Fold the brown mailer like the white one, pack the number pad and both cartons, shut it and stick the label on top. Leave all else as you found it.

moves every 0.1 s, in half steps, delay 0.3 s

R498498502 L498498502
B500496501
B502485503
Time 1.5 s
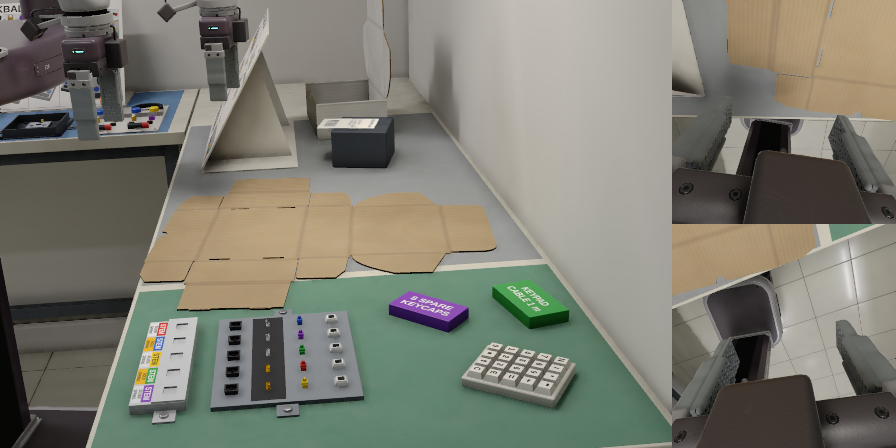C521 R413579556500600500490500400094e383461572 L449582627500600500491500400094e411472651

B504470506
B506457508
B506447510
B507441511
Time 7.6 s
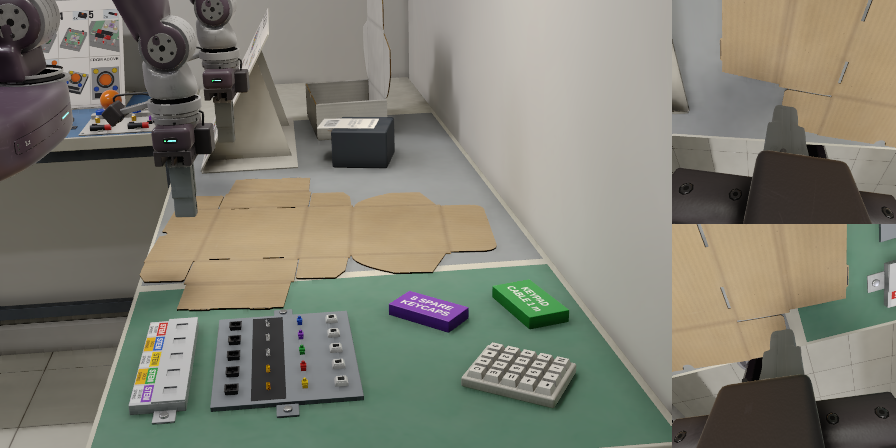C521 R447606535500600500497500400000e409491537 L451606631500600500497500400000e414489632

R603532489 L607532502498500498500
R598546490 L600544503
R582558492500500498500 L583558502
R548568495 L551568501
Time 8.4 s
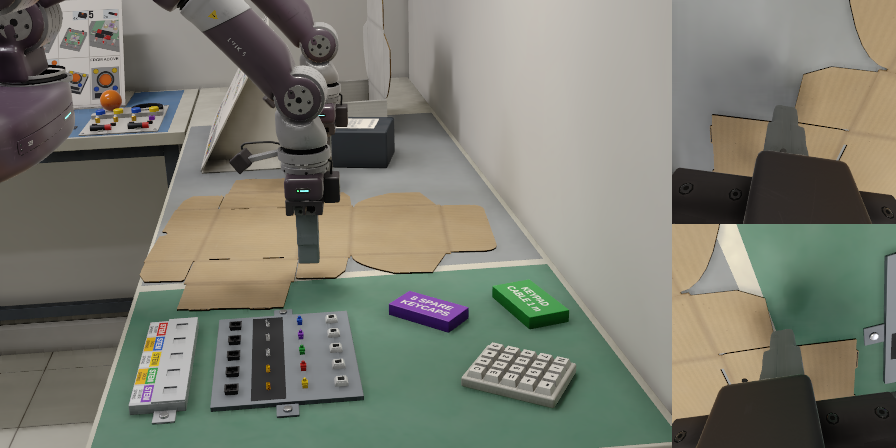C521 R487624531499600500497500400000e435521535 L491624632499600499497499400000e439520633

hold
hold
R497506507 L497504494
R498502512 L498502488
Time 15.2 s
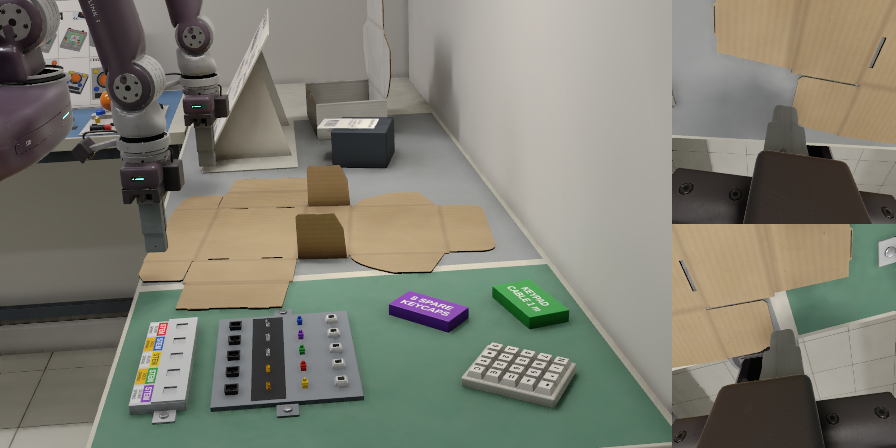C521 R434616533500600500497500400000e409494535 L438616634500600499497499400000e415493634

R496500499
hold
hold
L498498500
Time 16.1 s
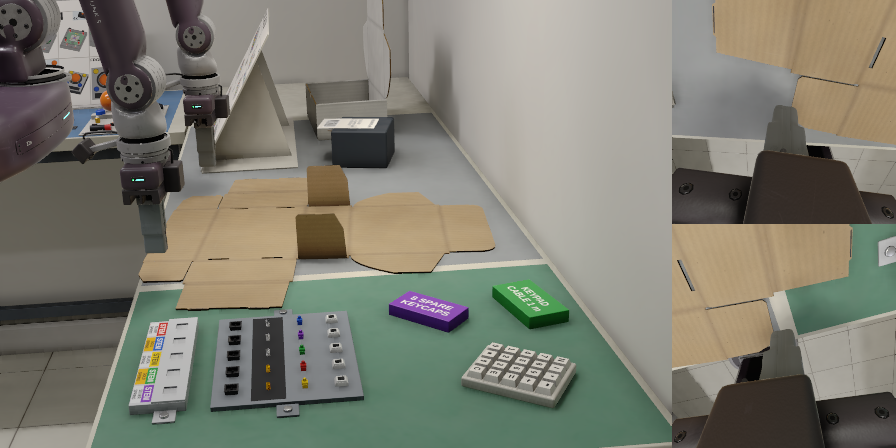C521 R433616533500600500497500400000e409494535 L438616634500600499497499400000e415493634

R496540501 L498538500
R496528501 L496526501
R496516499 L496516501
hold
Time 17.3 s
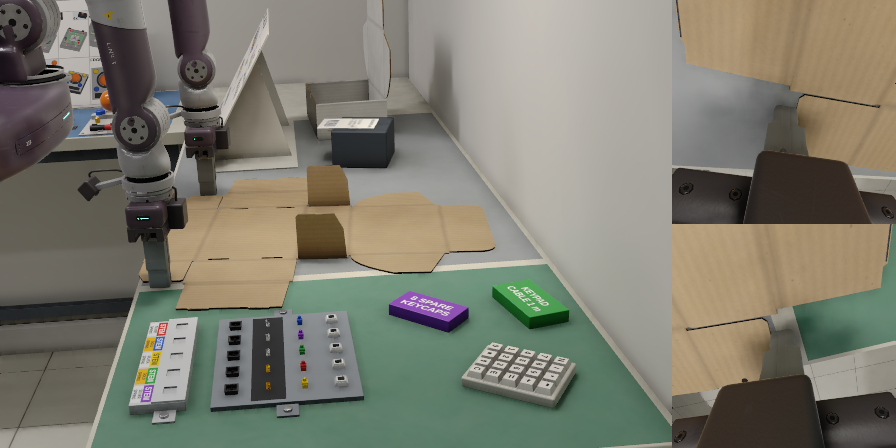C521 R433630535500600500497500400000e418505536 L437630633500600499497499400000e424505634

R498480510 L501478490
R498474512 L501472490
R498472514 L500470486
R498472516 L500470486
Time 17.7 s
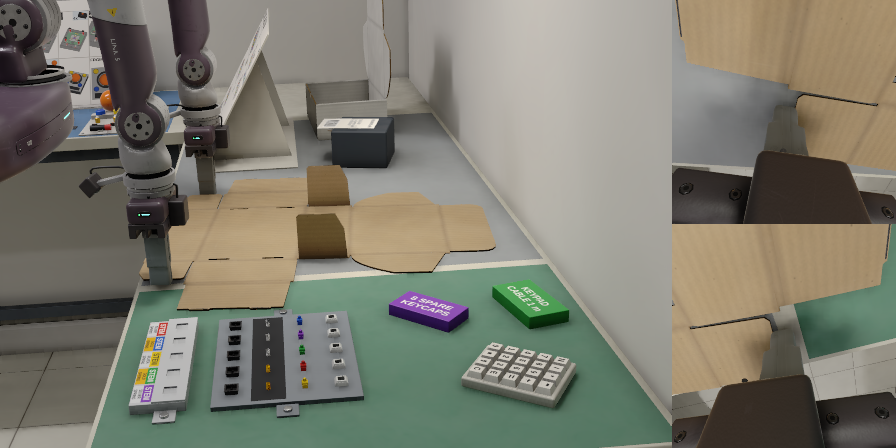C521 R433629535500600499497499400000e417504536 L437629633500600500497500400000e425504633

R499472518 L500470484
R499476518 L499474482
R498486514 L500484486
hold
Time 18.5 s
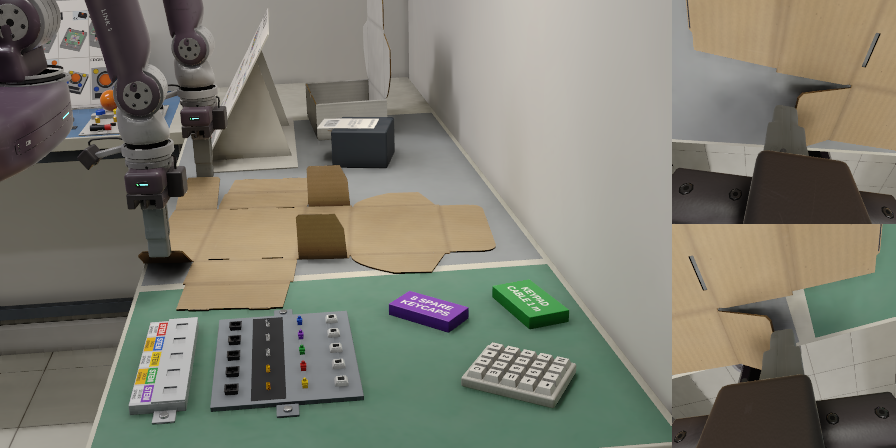C521 R433620538500600499496499400000e412497539 L437620630500600500497500400000e419496630

R500528470 L500528526
R498538484 L498538514
R495536497 L498536502
R497526507 L497526494
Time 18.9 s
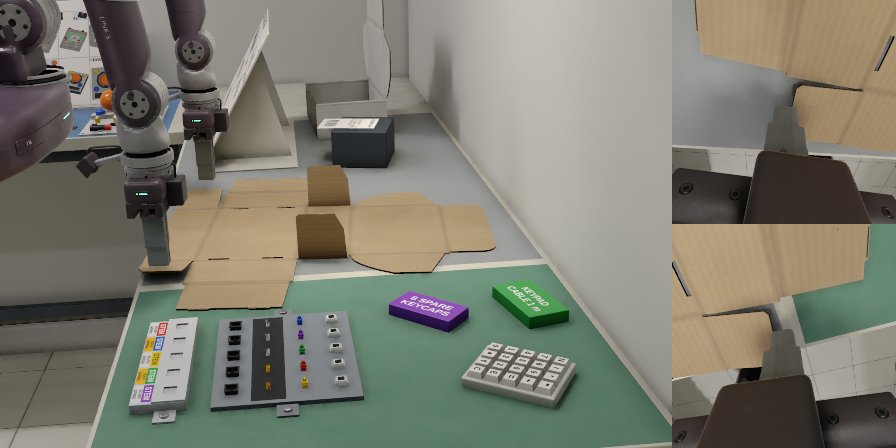C521 R433623534500600500497500400000e413499536 L437623633500600499497499400000e420497633

R500512512 L496512488
R498502516 L498502484
R498488512 L498488488
R497478509 L499478490
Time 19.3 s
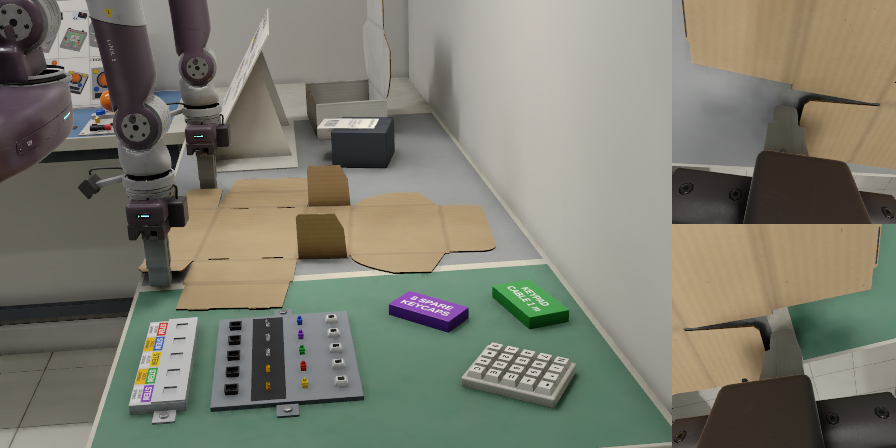C521 R433630534499600500497500400000e417504535 L437630633500600499497499400000e424504634

R498472512 L498470488
R498468516 L498466484
R499464522 L499464478
R500464528 L498464474
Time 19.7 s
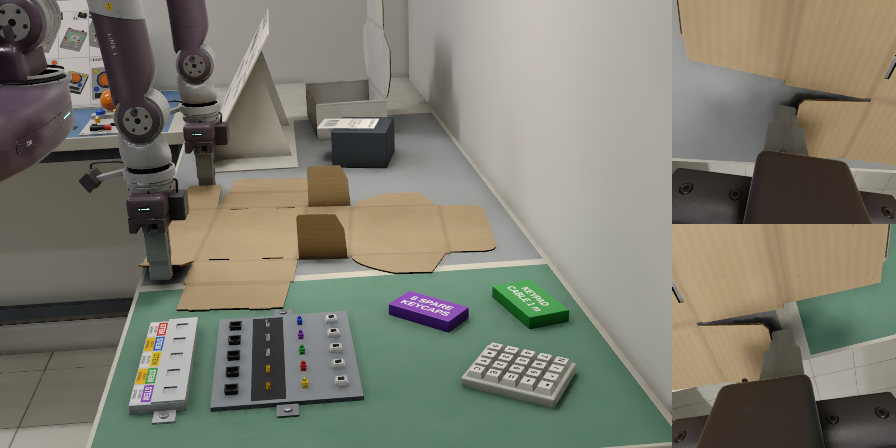C521 R433627536500600499496499400000e416503537 L437627631500600500497500400000e423502632

R501470534 L499468466
R500476540 L498476460
R501482546 L497482452
R502486552 L497486450
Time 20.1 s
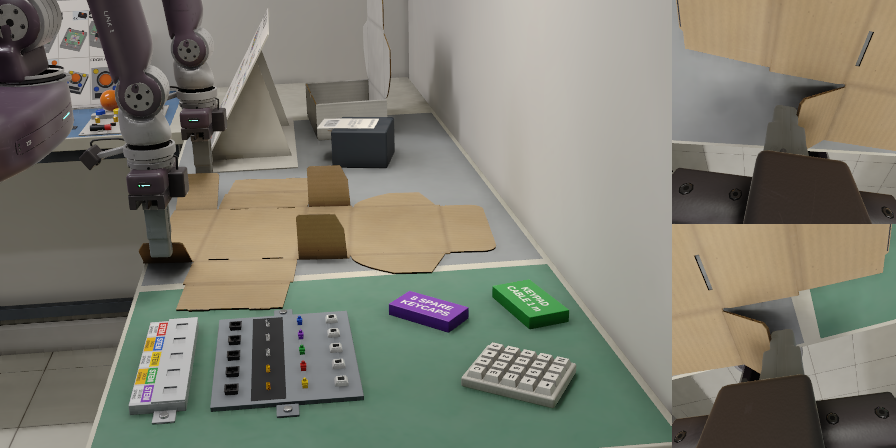C521 R433620540500600499496499400000e412497540 L437620627500600500497500400000e419496629

R499490551 L497490450
R499496547 L497494454
R500506542 L498504456
R500516540 L498516460
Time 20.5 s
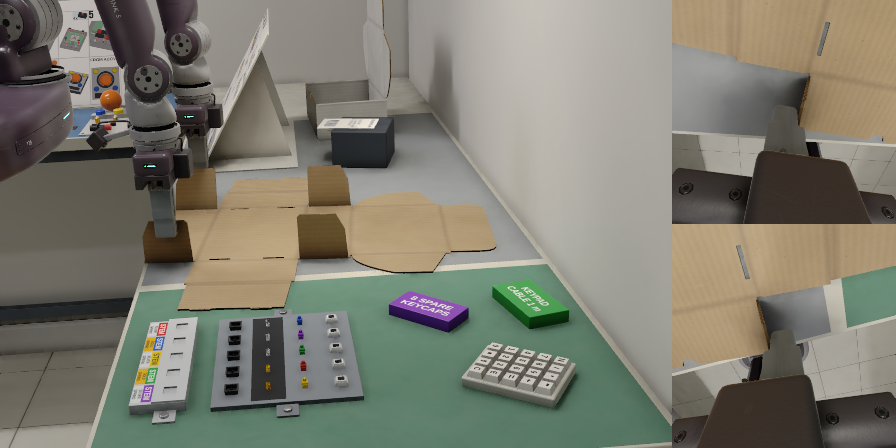C521 R434617550500600499497499400000e409495546 L437616617500600500497500400000e416493623

R499524535 L497524466
R498530531 L496530470
R497532523 L497532478500500500500
R498532516 L498534484
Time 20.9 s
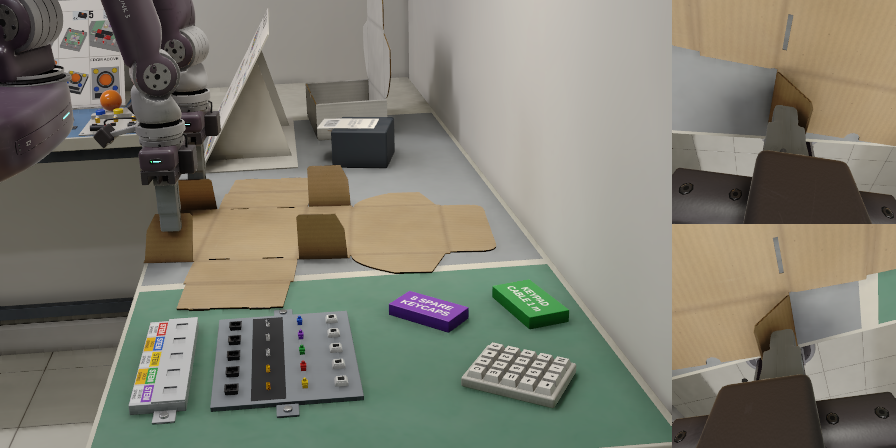C521 R434619558500600499497499400000e410496552 L436618609500600500497500400000e416495616

R497532509 L499532490
R499530504 L497530494
R498518502 L498518498
R498502500 L498500500
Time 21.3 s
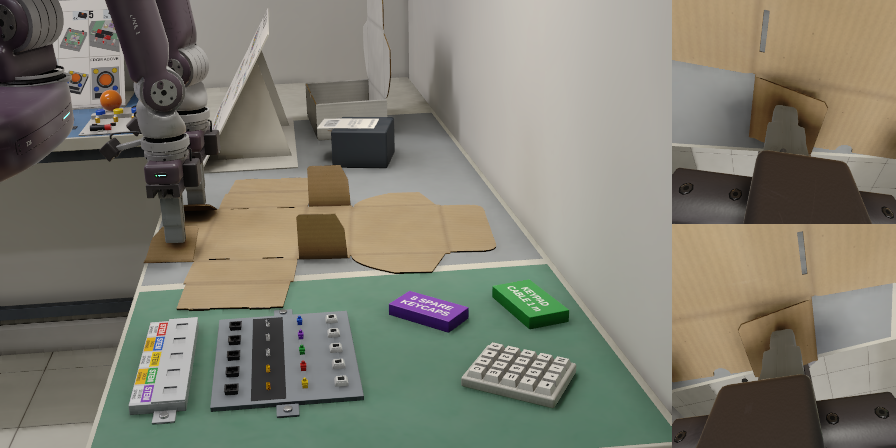C521 R434625563500600499497499400000e413502556 L436625604500600500497500400000e419500612

R498474488 L498472512
R498446474 L500446526
R498438456 L501438544
R496448446 L498448555
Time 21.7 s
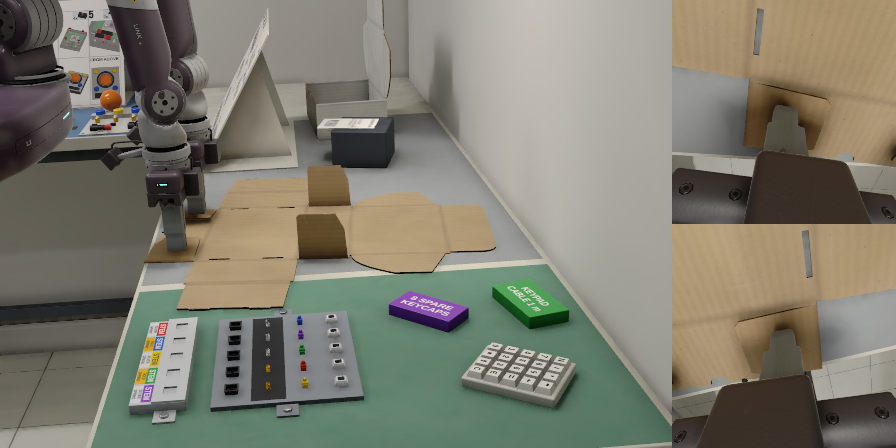C521 R434628563500600499497499400000e415505557 L436628604500600500497500400000e421503610

R496470460 L500470540
hold
R499496496 L501498504
hold
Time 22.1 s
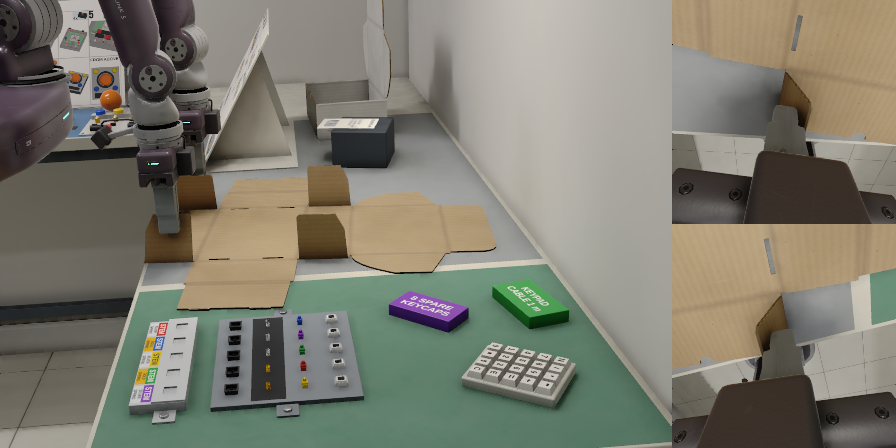C521 R434617554500600500497500400000e410496550 L436617613500600499497499400000e416494618

hold
hold
hold
R500498500
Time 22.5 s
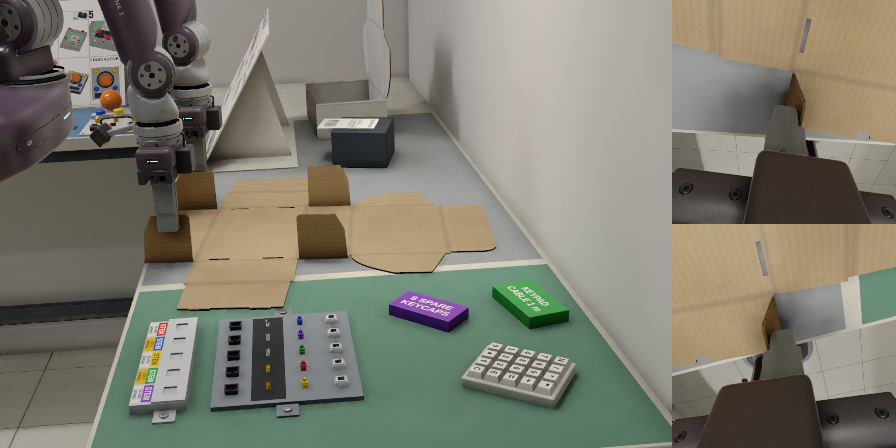C521 R434616553500600500497500400000e409495548 L437616614500600500497500400000e415493620

hold
hold
hold
R497476496502486498510 L504480501497514496500
R495456493501472496516 L509462503493528493500
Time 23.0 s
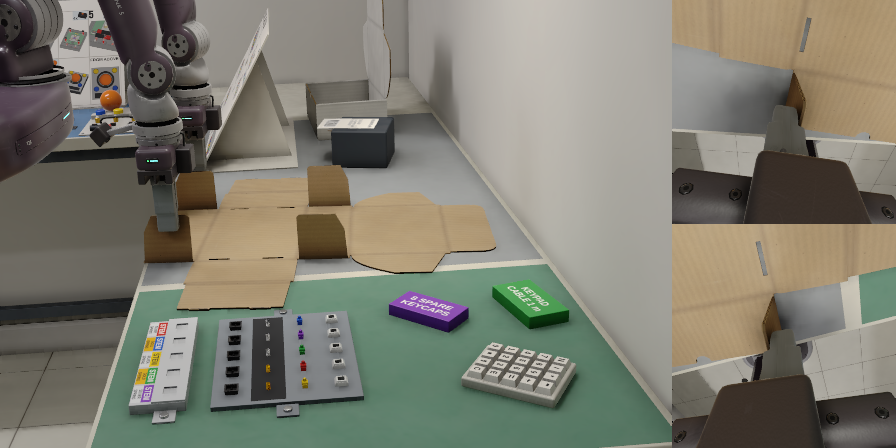C521 R434616553500600499497499400000e409495548 L436616614500600500497500400000e415493620

R491448497501466496500 L511454504491536491500
R491456507499466496508 L513460504491536493500
R493466523499464496500 L522468501493536493500
R495478537502464498507 L530476498493536493500
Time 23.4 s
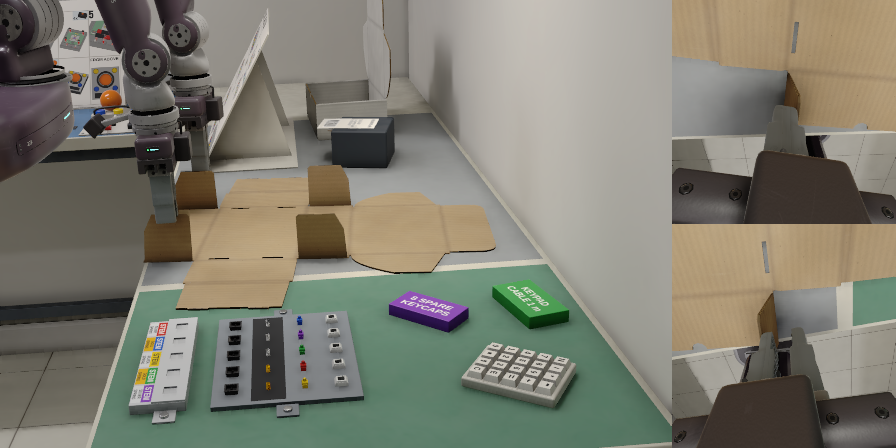C521 R434611552502600500509500400016e406491547 L438612614503600496484497401000e412490622

R493488548502466498500 L535486493493536491500
R494490555501466496508 L539494490491536491500
R492492558501466496500 L543500490491536491500
R494494557501466496508 L545502489491536493500
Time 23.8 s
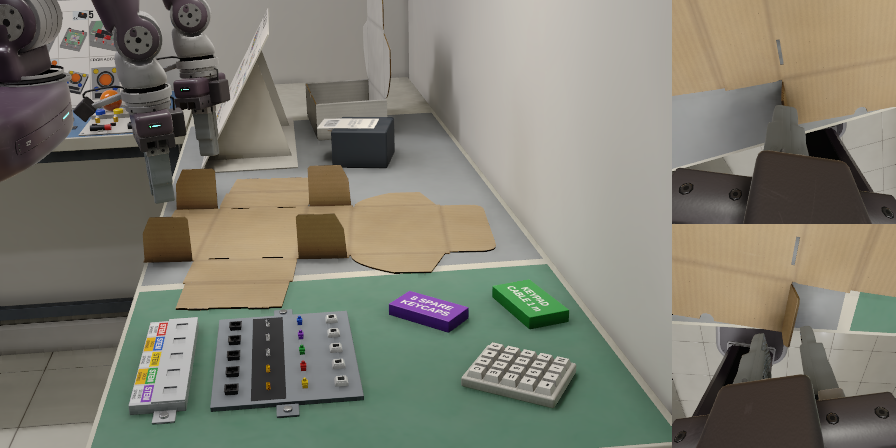C521 R432605558504600502534500406031e399486548 L443605614506599490459493409000e408487625

R494496557501466496500 L545502487493536491500
R497498559503466495508 L545500487493536491500
R499498559504466497500 L543500488493534491500
R499500559502466498508 L543500488491534491500
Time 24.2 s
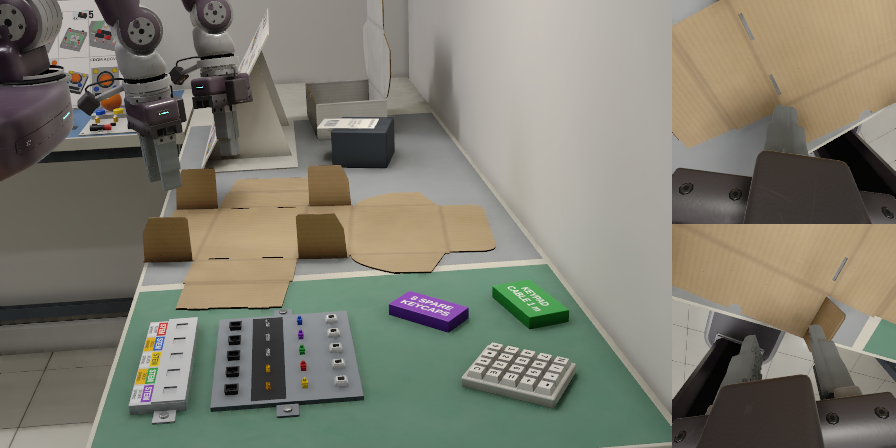C521 R431603569506600503556499417047e397486553 L452606612508598482437490423000e411490627

R500502557501466496500 L543500488491536491500
R503504558503466495507 L543502488491536491500
R505504558503464495500 L540506486491534491500
R504504556501464496508 L536512487493534491500
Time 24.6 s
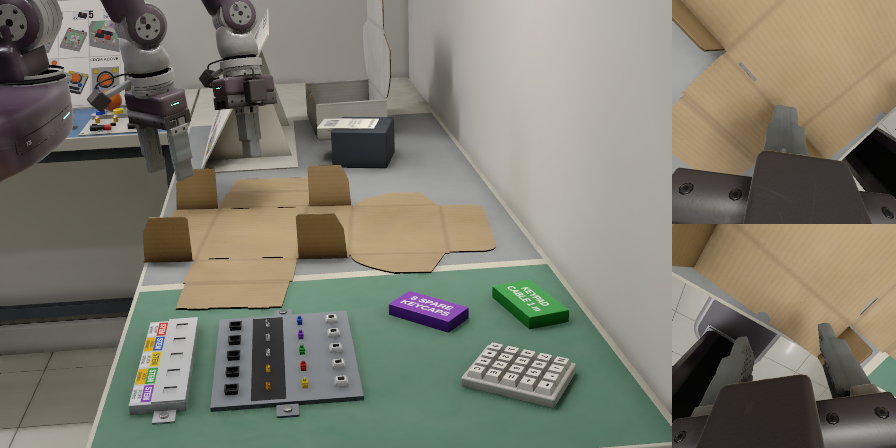C521 R431603581508600505575498434063e397487559 L462606610508596474419491442000e415495628

R504504556501466496500 L530518487493536491500
R505506558503466495508 L526522486491536491500
R503506558503466495500 L524528486491534491500
R502506556501466496508 L522534487493534491500
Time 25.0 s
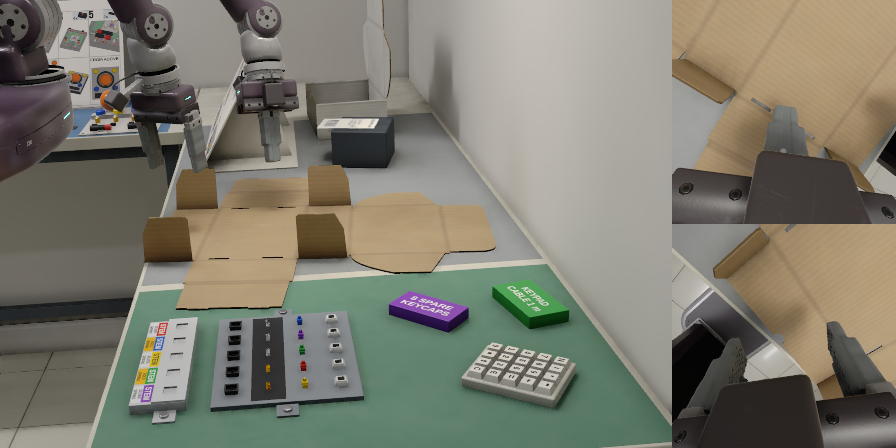C521 R433605593509599508589496455078e397489565 L470608607505594467406493465000e421501629

R504504556501466496500 L518536487493534491500
R504508552501468496500 L516538485493532493500
R501532532502480498500 L511552490495520495500
R499558510502492500500 L503562495497508496500
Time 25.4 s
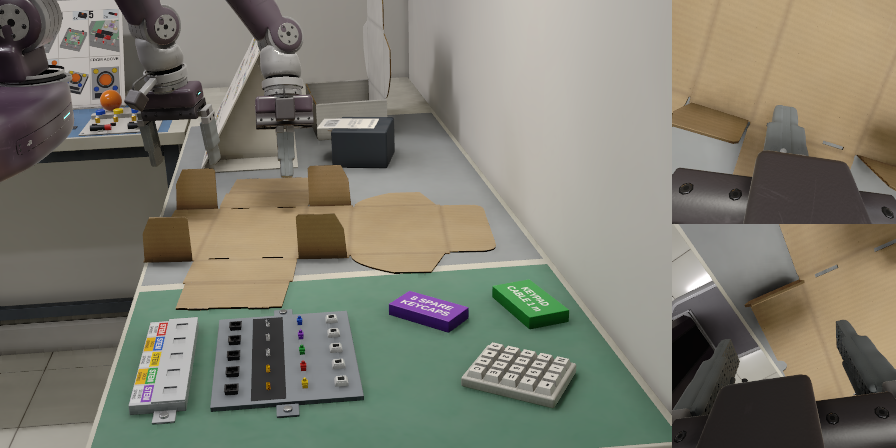C521 R434606605509599511597494478094e398493571 L476615604501592460400497491000e428510630

R498572498 L498554498
R497568496 L496538499
R497542496 L496518499
R497516496
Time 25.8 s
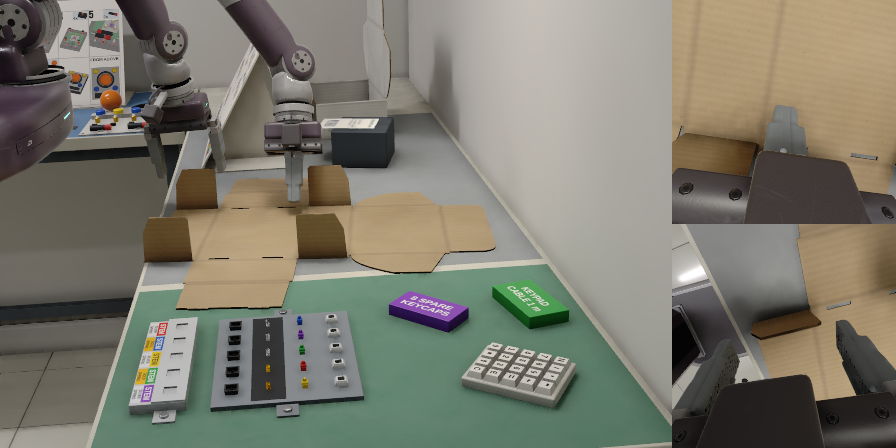C521 R435615611509599513599493491094e401499577 L478626603498590457400499504000e433521630

hold
hold
hold
hold
